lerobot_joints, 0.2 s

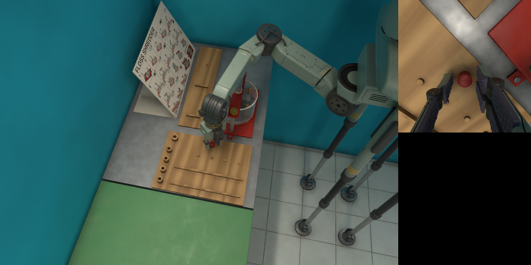R joints 29 102 -92 105 -79 86 117, 673 202 831, 0 0 -100, -66 -75 1, 36. Torso joints 609. Base. Camera 538 891 2009, 14 -52 -84, -96 -26 0
{"j1.pos": 28.5, "j2.pos": 101.7, "j3.pos": -91.7, "j4.pos": 105.1, "j5.pos": -79.0, "j6.pos": 85.6, "j7.pos": 117.5, "grip.pos": 30, "t1.pos": 609.0, "forward.pos": 0.0, "left.pos": 0.0, "turn_left.pos": 0.0}

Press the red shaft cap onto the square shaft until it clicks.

{"j1.pos": 28.6, "j2.pos": 101.8, "j3.pos": -91.7, "j4.pos": 105.5, "j5.pos": -79.4, "j6.pos": 85.4, "j7.pos": 117.8, "grip.pos": 11, "t1.pos": 609.0, "forward.pos": 0.2, "left.pos": 0.2, "turn_left.pos": 0.0}
